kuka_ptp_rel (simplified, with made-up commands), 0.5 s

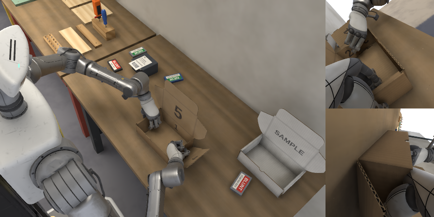R joints 8 36 -47 104 6 -15 -46, 595 -133 42, 89 3 -46, -3 100 3, 0, tips 19 44 122, 20 58 124, 7 48 68, -11 47 60. L joints 43 41 -63 104 70 -58 -27, 545 94 31, -1 12 -99, -3 99 12, 23, tips 16 -36 132, 25 -74 135, 6 -75 135, -11 -73 131. Torso joints 795. Base. Camera 61 -603 1176, 41 49 -77, 79 -61 3

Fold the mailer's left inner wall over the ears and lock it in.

L: PTP_REL {A1 -4.45, A2 2.23, A3 4.90, A4 -1.11, A5 10.30, A6 7.36, A7 -12.04}
L: GRIP(3.4)
L: SET_thumb({thumb_x 0.9, thumb_y -6.2, thumb_z -2.6})
L: SET_index({index_x -0.7, index_y 6.1, index_z -2.1})
L: SET_middle({middle_x 0.2, middle_y 4.6, middle_z -1.2})
L: SET_ring({ring_x 0.0, ring_y 2.7, ring_z -0.6})
